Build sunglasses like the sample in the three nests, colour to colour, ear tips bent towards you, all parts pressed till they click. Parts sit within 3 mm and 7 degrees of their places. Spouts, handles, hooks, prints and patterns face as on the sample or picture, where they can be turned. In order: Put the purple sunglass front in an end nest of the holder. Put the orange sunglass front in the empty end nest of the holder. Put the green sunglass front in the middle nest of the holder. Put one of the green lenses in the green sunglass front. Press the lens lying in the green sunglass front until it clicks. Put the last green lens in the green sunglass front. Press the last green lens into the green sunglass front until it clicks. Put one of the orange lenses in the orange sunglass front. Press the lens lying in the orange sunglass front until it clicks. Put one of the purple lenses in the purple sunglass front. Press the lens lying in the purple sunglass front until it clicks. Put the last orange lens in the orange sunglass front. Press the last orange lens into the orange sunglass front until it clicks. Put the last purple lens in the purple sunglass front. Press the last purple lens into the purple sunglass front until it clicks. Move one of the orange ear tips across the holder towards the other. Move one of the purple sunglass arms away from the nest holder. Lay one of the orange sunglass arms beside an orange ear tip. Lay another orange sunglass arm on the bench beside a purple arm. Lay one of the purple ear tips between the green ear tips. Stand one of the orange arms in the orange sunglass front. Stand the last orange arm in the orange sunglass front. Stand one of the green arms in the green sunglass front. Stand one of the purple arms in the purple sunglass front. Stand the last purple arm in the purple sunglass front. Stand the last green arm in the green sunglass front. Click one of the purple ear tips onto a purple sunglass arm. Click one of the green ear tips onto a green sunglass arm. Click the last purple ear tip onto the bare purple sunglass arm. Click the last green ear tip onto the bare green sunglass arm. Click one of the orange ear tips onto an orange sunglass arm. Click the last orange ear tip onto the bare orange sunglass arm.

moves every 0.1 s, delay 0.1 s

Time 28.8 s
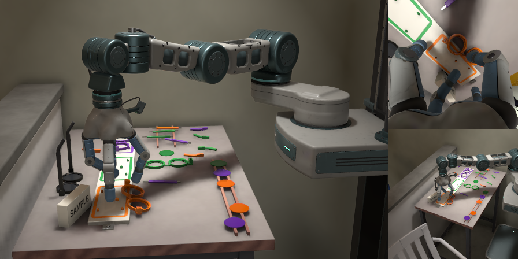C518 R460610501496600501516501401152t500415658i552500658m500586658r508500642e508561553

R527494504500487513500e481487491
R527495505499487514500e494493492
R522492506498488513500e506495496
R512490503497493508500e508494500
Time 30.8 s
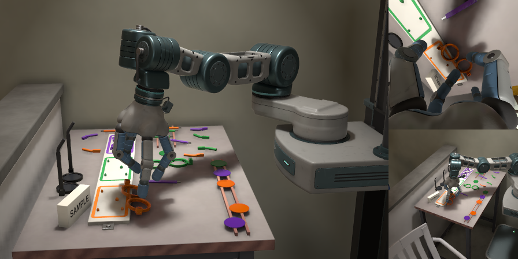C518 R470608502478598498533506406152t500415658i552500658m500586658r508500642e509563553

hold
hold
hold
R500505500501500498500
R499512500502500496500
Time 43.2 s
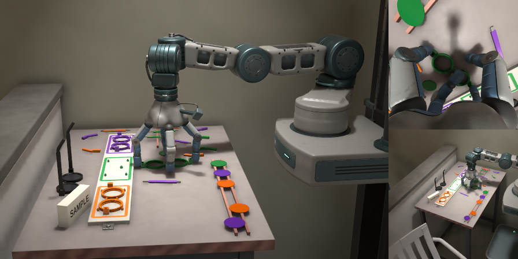C518 R485621557500600500402500481129t500428657i547500658m500576657r516500630e540565589

R496482498500506500500
R490483497500515500500
R484491496500524500500
R480496494500529500500
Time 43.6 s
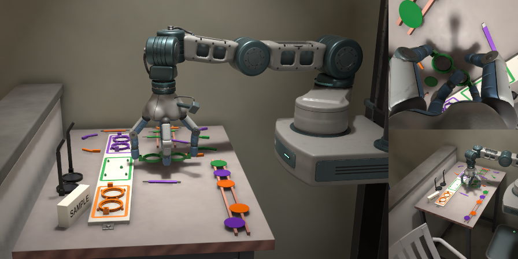C518 R483615556501600500400501496129t500428657i547500658m500576657r516500630e537559589

R479497493500531501500
R478497493500531501500
R478497493500532501500
R478498493500532501500
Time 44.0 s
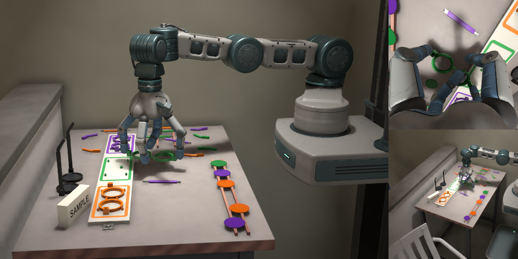C518 R474614553501600500408501539129t500428657i547500658m500576657r516500630e532557587

R478497494501532501500
R478497494501531501500
R478497493500532501500
R478497493500532501500
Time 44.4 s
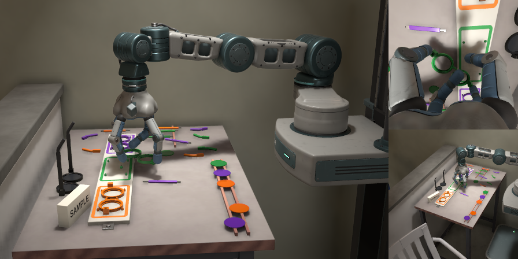C518 R465613551501600500435500576129t500428657i547500658m500576657r516500630e525556584

R479497493500531501500
R480498493500529501500
R482497494500527501500e483503495
R485498496500521501500e484503498
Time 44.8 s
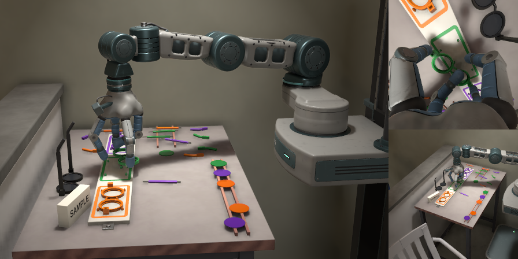C518 R456613548500600500473500596129t500428657i547500658m500576657r516500630e518555581

R490499498500514500500e490504499
R495500498500507500500e495502499
hold
hold
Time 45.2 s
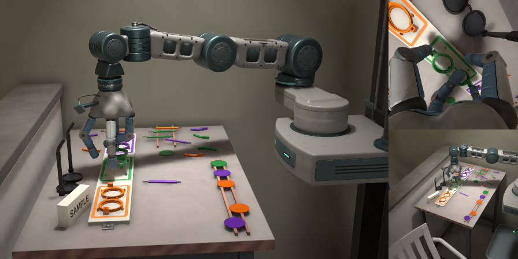C518 R452612547500600500491500600129t500428657i547500658m500576657r516500630e515556580

hold
hold
hold
hold
R501507500
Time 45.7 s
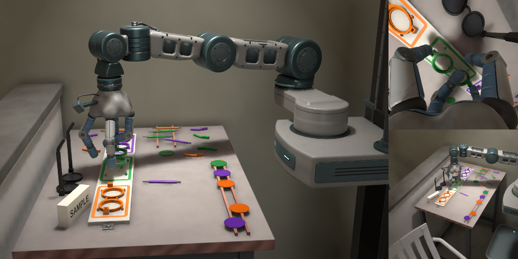C518 R452612547500600500491500600129t500428657i547500658m500576657r516500630e515556580

R501514500500501500500
R501515500
R501511501
R501508501
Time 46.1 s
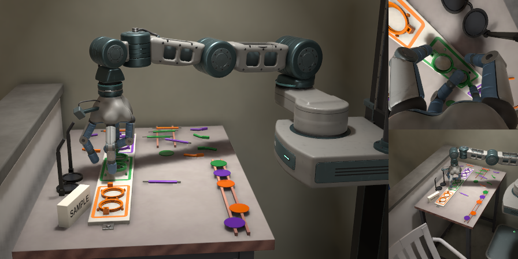C518 R453617547500600500492500600129t500428657i547500658m500576657r516500630e516561580

R500506500
R500505500
hold
hold
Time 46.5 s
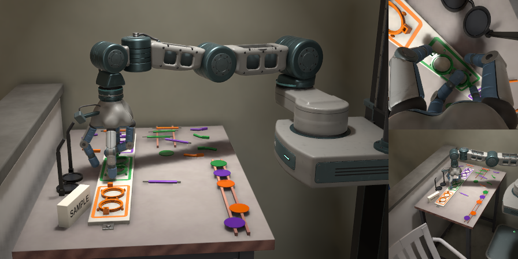C518 R453618547500600500492500600129t500428657i547500658m500576657r516500630e516563580

Rt500494500m500501501
Rt500490500m500499502
Rt500489499m500497502
Rt500494500m500498502
Rt500502500m500501500
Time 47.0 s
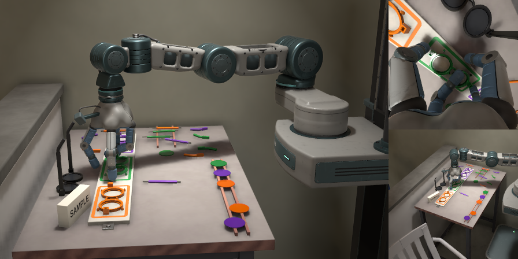C518 R453619547500600500492500600138t500418657i547500658m500575658r516500630e516563580

Rt500505500m500502499
Rt500505501
Rt500503500
hold
